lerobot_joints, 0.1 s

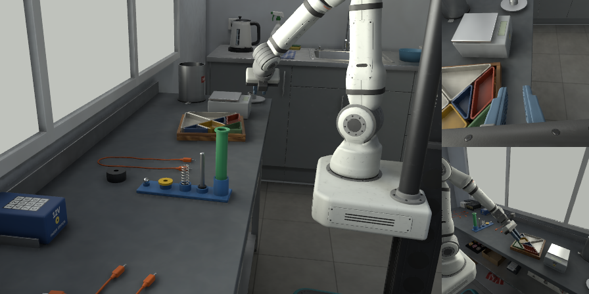R joints 18 0 137 104 -41 118, 401 -258 170, 19 -72 -67, -97 -24 -1, 21. Torso joints 444. Base. Camera 151 1356 546, 22 -91 -34, -97 -24 2
{"j1.pos": 18.0, "j2.pos": -0.2, "j3.pos": 137.4, "j4.pos": 104.4, "j5.pos": -40.5, "j6.pos": 118.2, "grip.pos": 19, "t1.pos": 443.7, "forward.pos": 0.0, "left.pos": 0.0, "turn_left.pos": 0.0}

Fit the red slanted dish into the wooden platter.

{"j1.pos": 17.2, "j2.pos": -2.4, "j3.pos": 138.6, "j4.pos": 106.2, "j5.pos": -41.4, "j6.pos": 116.7, "grip.pos": 19, "t1.pos": 443.6, "forward.pos": 0.1, "left.pos": 0.0, "turn_left.pos": 0.0}
